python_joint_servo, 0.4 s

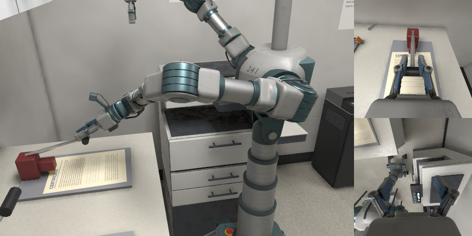R joints -34 146 49 53 128 -113 11, 499 -376 475, 0 0 -100, 0 -100 0, 96. L joints 110 12 -126 89 -142 59 -69, 692 46 165, 89 6 -46, 7 -100 0, 26. Torso joints 394. Base. Camera 418 971 662, -6 -89 -45, -100 9 -3
right.servo_j([-0.588, 2.556, 0.860, 0.925, 2.229, -1.966, 0.187])
right.gripper.move(0.096)
left.servo_j([1.921, 0.203, -2.201, 1.546, -2.475, 1.038, -1.210])
left.gripper.move(0.026)
torso.move(0.394)
base.move(0.000, 0.000, 0.000)

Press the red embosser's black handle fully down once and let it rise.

right.servo_j([-0.601, 2.568, 0.860, 0.898, 2.228, -1.970, 0.174])
left.servo_j([1.815, 0.178, -2.243, 1.531, -2.624, 1.075, -1.097])
